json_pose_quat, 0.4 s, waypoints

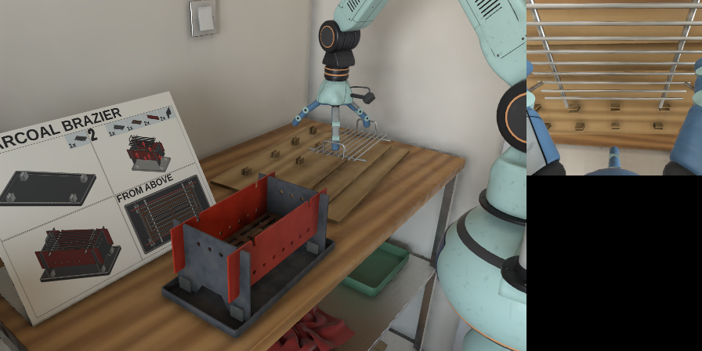R 471 -148 110, 0 -1 -100, 42 91 -1, 142, tips 0 -108 127, 94 54 130, -95 55 129. Base. Camera -95 831 525, 57 -70 -43, -77 -63 1
{"arm": {"position": [0.471, -0.148, 0.110], "rotation": [0.001, 0.215, 0.977, -0.004], "gripper": 0.142, "thumb": [0.000, -0.108, 0.127], "index": [0.094, 0.054, 0.130], "middle": [-0.095, 0.055, 0.129]}, "base": [0.000, 0.000, 0.000]}

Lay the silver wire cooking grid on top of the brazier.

{"arm": {"position": [0.459, -0.054, 0.140], "rotation": [0.006, 0.204, 0.979, -0.002], "thumb": [0.000, -0.117, 0.118], "index": [0.101, 0.061, 0.121], "middle": [-0.095, 0.055, 0.128]}}
